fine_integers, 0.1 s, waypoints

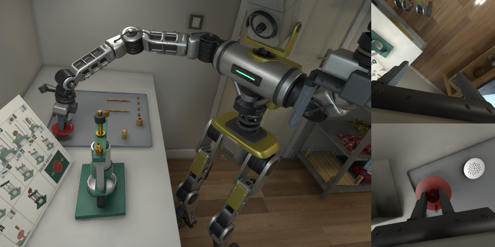R 537 -482 72, 13 -12 -98, -64 -77 0, 27. L 415 342 535, 0 0 -100, 0 100 0, 110. Base. Camera 813 385 739, -62 -53 -57, -72 67 17
53689,-48235,7161,28832,-10481,2516,2718,41524,34180,53488,-22,31414,3,11000,0,0,0

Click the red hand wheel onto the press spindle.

53670,-48052,13408,28884,-10374,2483,26,41506,34205,53485,-23,31408,0,11000,-62,2,-2
